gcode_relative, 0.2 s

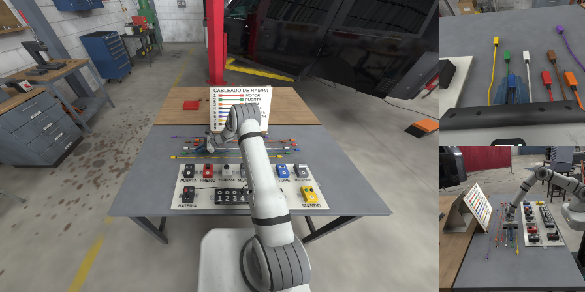R 642 293 860, -4 84 -54, 100 4 0, 13. Base. Head 0 46. Camera 5 150 1561, 70 0 -72, 0 -100 0

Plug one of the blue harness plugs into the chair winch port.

G91 G1 X-0.4 Y-10.2 Z22.8 A-1.9 B0.1 C3.0 S0.0
